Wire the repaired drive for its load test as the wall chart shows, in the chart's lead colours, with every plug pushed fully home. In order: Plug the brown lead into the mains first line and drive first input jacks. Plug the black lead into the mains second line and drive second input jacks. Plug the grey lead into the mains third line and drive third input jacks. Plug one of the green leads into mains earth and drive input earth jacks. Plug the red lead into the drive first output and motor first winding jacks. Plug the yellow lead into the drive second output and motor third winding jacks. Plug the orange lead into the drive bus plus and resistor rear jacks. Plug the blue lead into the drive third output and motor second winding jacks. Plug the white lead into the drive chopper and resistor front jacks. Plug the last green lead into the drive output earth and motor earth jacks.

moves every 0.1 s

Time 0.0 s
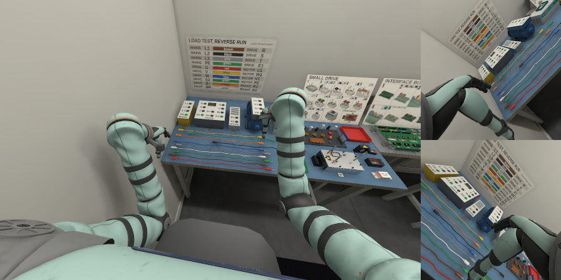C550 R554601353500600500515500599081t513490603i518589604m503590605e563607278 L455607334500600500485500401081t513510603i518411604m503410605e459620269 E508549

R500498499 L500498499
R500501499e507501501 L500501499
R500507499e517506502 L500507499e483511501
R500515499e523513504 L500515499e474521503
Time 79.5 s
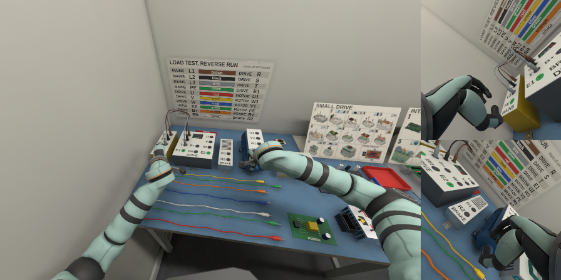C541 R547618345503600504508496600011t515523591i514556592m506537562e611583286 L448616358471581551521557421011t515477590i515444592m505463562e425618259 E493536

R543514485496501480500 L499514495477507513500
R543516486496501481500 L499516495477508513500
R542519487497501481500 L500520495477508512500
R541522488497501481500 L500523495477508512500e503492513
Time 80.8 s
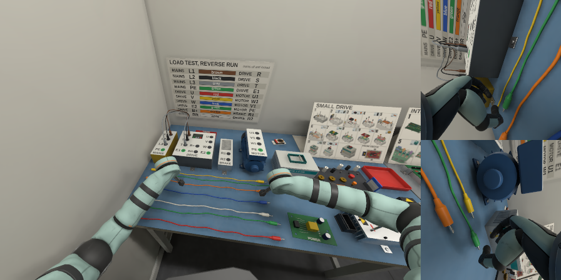C541 R582640337551586496508500600011t515523591i514556592m506537562e618582276 L448640353450586506488500401011t515477590i515444592m505463562e428614266 E493536

hold
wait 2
R497498499 L498499499
hold
L498499499
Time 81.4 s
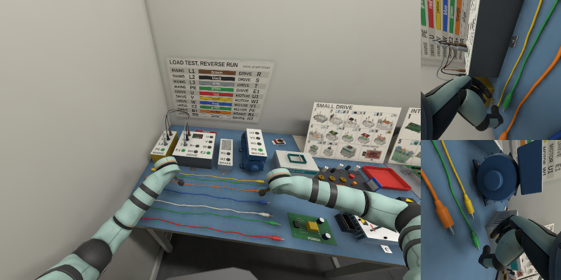C541 R581640337550586496508500600011t515523591i514556592m506537562e618582276 L448641353450586506488500401011t515477590i515444592m505463562e428614266 E493536

hold
hold
R500503500500501500500 L499503499
R500509501500502500500 L499509499500499500500
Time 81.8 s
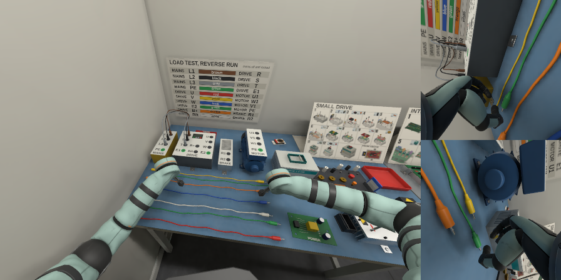C541 R582642338550586495509500600011t515523591i514556592m506537562e618583276 L448642353450586506488500401011t515477590i515444592m505463562e427614266 E493536

R500513501501503500500 L499513498
R501515500501503500500 L499515498
R500513500 L499513498
R500509499 L500509499
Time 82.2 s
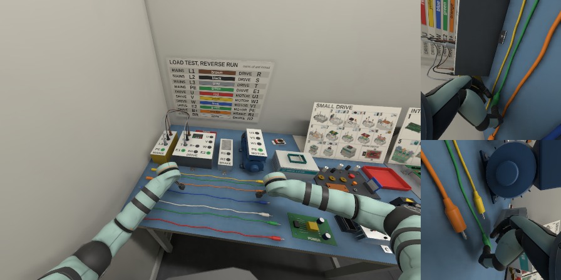C541 R582648338550586494513500599011t515523591i514556592m506537562e616587276 L447648353450586505489500401011t515477590i515444592m505463562e427615265 E493536

R499505499 L500505499
R499502499 L500502499
L499501499
Li500501500
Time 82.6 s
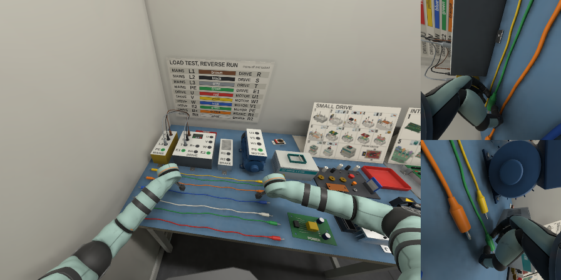C541 R582650338550586494512500599010t514523591i514556592m506537562e615588276 L448650353450586506489500401011t515477590i515444592m505463562e428615265 E493536

hold
hold
Rt500501500i500498500 Lt500499500i500502500
Rt501504500i501495500 Lt500496500i500505500
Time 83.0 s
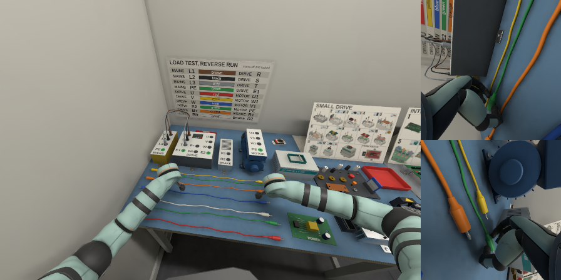C541 R582650338550586494512500599010t514524591i514555592m506537562e615588276 L448650353450586506489500401010t515477590i514444592m505463562e428615265 E493536

hold
Ri501495500 Lt500496500
Rt500502500i500495500 Li501505500
Rt500502500i500495500 Li501505500
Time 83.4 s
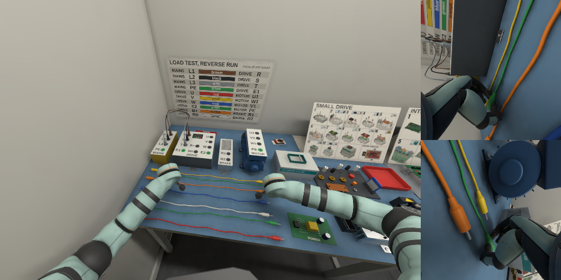C541 R582650338550586494512500599004t515527591i515550592m506537562e615588276 L448650353450586506489500401004t515473590i515448592m505463562e428615265 E493536

Rt500499499i500499499 Lt500503500
Rt501506496i502493496m500500498 Lt500501499i500502499
Rt502513492i503487491m500500497 Lt501492496i501509495m500500498
Rt502517491i503485490 Lt502484492i503514491m500500497
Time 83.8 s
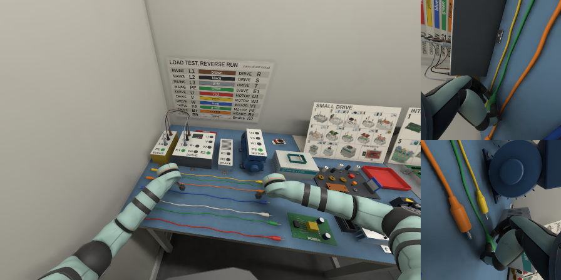C541 R582650338550586494512500599002t515528589i516549590m506537560e615588276 L448650353450586506489500401003t515472589i515451591m505463561e427615265 E493536

Rt502515492m500500497 Lt502482490i503516489
Rt501513494i502487493m500500497 Lt502483491m500500497
Rt501510496i502488494
R499497499t501506498i501492497m500500497 L500498498t502484491i503517490m500500497
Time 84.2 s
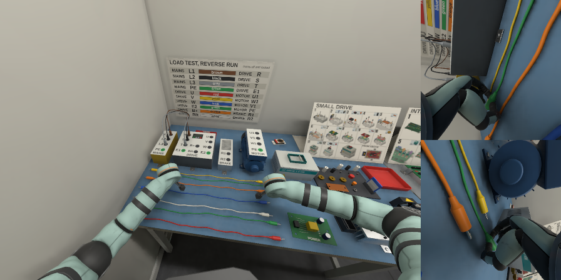C541 R582650338550586494512500599001t515529589i516548591m506537557e615588276 L447650353450586506489500401001t515470589i516451591m505463558e428615265 E493536

R499496499t501508497i501490495 L500496498
R499489499t501506498i501492496m500500498 L500490499
R498482499m500500498 L501482499t502486493i503515491m500500498e500497504
R497479499m500500498 L502478498t501490496i502511494m500500498e501496505
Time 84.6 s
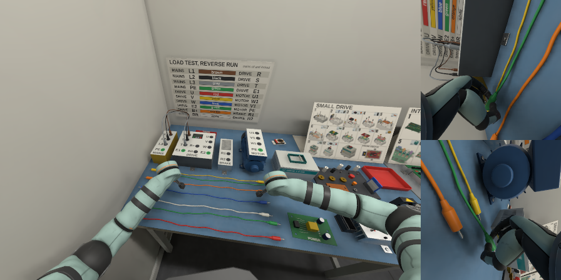C541 R581645338550586494512500599002t515528590i516548591m506537554e616586276 L448645353450586506489500401001t514470589i515451591m505463555e427615265 E493536

R496478499 L502478498t501493497i502509496m500500498e503497505
R497484500 L502485499m500500498
Li501509495m500499498
hold
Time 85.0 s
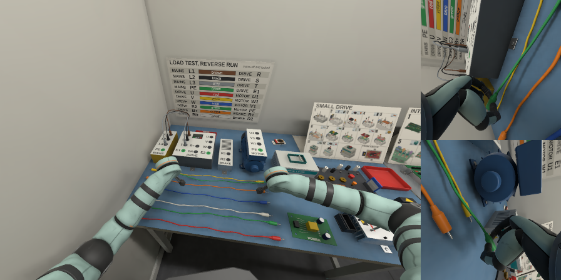C541 R581640338550586494512500599002t515528590i516548591m506537553e617584277 L449640353450586506489500401001t514471590i516451592m505463553e428614266 E493536

R499498499 L499498499
L499498499
hold
R499497499 L500498499
R494486497500501501500 L501488500502498500500
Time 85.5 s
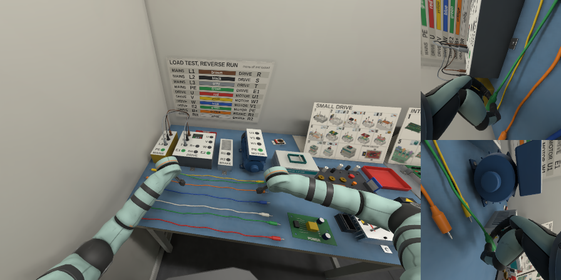C541 R581640338550586494512500599002t515528590i516548591m506537553e617584277 L449640353450586505489500401002t514471590i515451592m505462553e428614266 E493536

R488471496500502503500e500491507 L501474501505497500500
R478460498500503508500 L499463503507495498500e501495507
R468453502500504512500t502508496i502491494m500501499 L494458506509493496500e496490512
R460453506499505516500t502510495i502489493 L489457508509491494500e496489513
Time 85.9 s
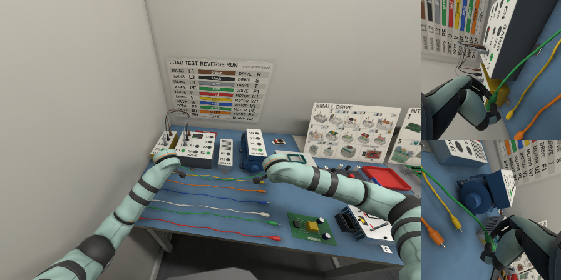C541 R571624338540592492517501599002t515528590i516548591m506537553e615580282 L448626355452587511496510401002t514471590i515451592m505462553e428612269 E493536

R456457510499505518500t502512494i502487492 L486458510509490492500
R455462513499506520500t502514493i501486491 L483461511510489491500
R453464515499506521500t502512495i502488493 L482462512510489491500
R452467515499506522500t502514493i503486491 L481464512509489490500t502490495i502510494
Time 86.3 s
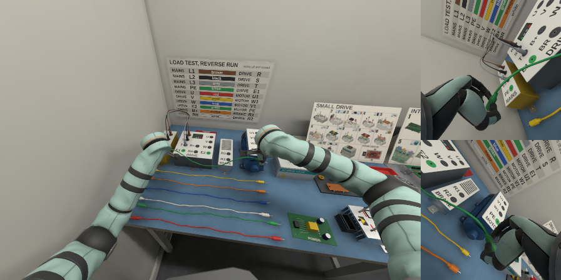C541 R551608344510599488524509597002t515529589i516548591m506538552e606576293 L442609360462591516515523404002t514471590i515451592m505462553e430608274 E493536

R451469516500507523500t502515492i503485490 L480466512508488489500t502492496i502509495e500487514
R450471517499507523500t502516491i503484489 L482468512507488488500e496483516
R450474517499507523500 L484470512506488487500e496481517
R449476516499508523500 L488473511504488485500e502481517
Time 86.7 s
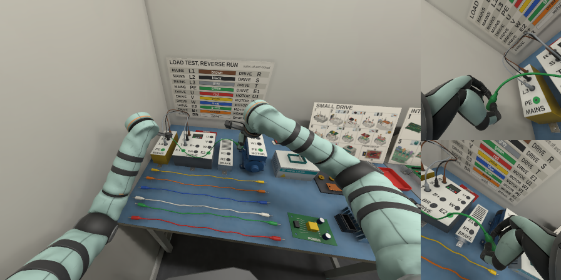C541 R528595351475596487529520594002t515529589i516548591m506538552e594575302 L435595366476595520537528411002t515471590i516451592m505462553e429601280 E493536

R448478516498509523500 L491475511502488483500e503479517
R448481517497510523500 L495478511500488481500e505477517
R447484517496511522500 L498482510499488480500t501491496e504476517
R448487516496511521500 L502487508497488478500t501492496e502476516
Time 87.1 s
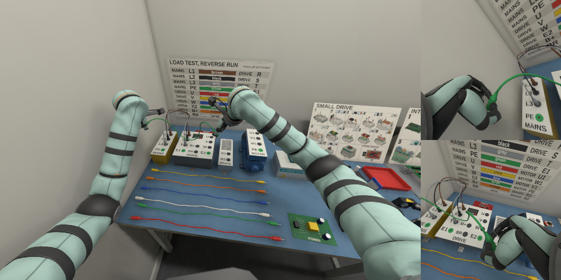C541 R506587358446583488533534588002t515529589i516548591m506538552e577576308 L433587371497598519556517419002t515471590i516451592m505462553e431592287 E493536

R449491514496511520500 L505490507495489477500t501490496i501510494e501476514
R452495514496511519500 L508494507495489477500t502488494i502512492e501479511
R454499514497511519500 L510499506496489476500t502486493i503514491e500485508
R456505514500510517500 L509506506500490476500t502484492i503515490e496495502
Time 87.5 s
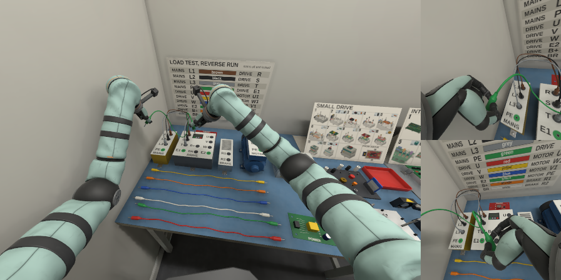C541 R481583366420560494533553578002t515529589i516548591m506538552e561578309 L438585375533593514572485432002t515471590i515452592m505462553e432583292 E493536

R459512515503509516500 L508514506503490477500t503483491i504517489e495507495
R469525514509507512500 L506527505510490480500
R482539513516505506500 L504542505517491484500t502485492i503515490
R493545511521503502500 L502546504522493488500t502487493i503514491
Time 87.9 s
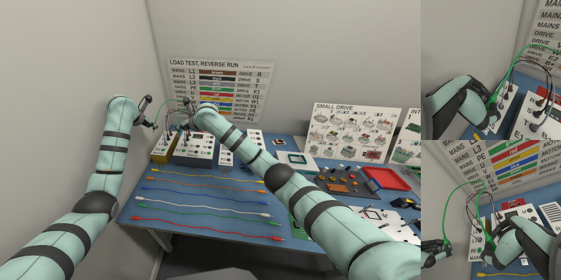C541 R466594373411545508532549581002t515529589i516548591m506538552e552587305 L441597379556576532574471440001t515471590i515452592m505462553e430594285 E493536

R500545508524501499500 L500545502524495492500
R503540504525500497500 L500540500525497494500t502485492i503515490
R503535502526500496500 L501535500526498495500t503483491i504517489
R502527500522500497500 L500527499522498496500t503483490i504517488
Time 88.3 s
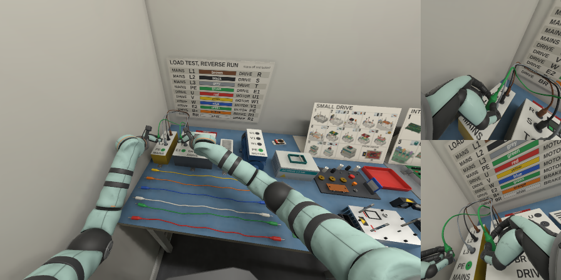C541 R466609377412542522533521592002t515529589i516548591m506538552e553599298 L441613381561556557575483436001t515471590i516452592m505462553e427611269 E493536

R501518499517500499500 L500518498517499497500
R501510499510500499500t501512494i503486491 L501510499511500498500t502484491i504516489
R501503498t501508497i502490494m500500499 Lt502487494i503513492
R502500499501501500500t500505498i501492495 Lt501492496i502509495m500500499
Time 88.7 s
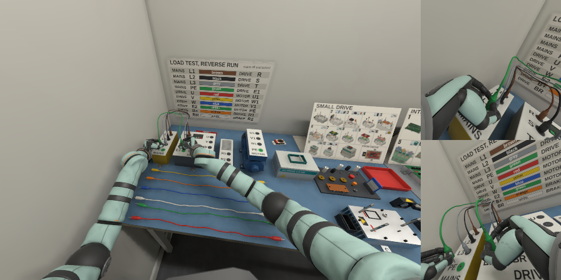C541 R466617377413539530533500594002t515529589i515548591m506538552e552604293 L441620382562540568575494435001t515471590i515452592m505462553e427615264 E493536

hold
hold
hold
hold
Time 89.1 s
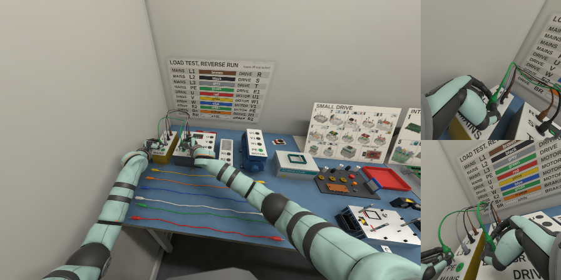C541 R466617377413539531534500594003t515528590i515548591m506538552e552604293 L441620382562539568575494435002t515471590i516452592m505462552e427615263 E493536

hold
R502498498e503497504 L501498499
Re503497504 L502497499
hold
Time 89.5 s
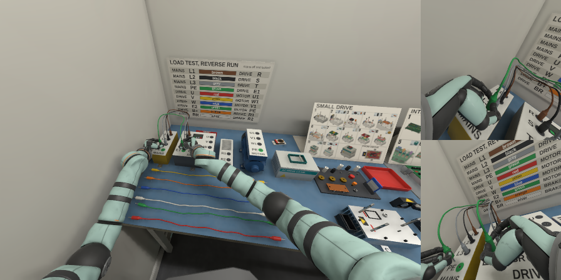C541 R466617377413539531534500594003t515528590i515548591m506538552e553603294 L441620382562539568575494435002t515471590i516452592m505462552e427615264 E493536

hold
hold
hold
hold
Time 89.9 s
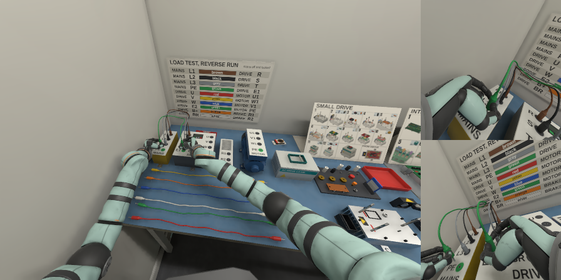C541 R466617377413539531534500594003t515528590i515548591m506538552e553603294 L441619382562539568575494435002t515471590i516452592m505462552e427615264 E493536

hold
hold
hold
hold
